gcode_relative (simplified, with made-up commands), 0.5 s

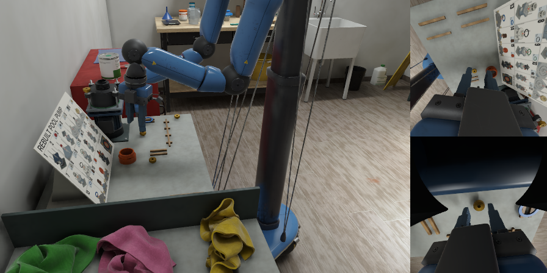R 471 -174 47, 0 0 -100, 3 -100 0, 42. L 490 174 258, 8 0 -100, 88 -47 7, 32. Base. Camera 483 1106 724, -20 -84 -50, -97 23 1

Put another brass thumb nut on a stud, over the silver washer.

T1 G91 G1 X-0.9 Y-0.7 Z-22.4
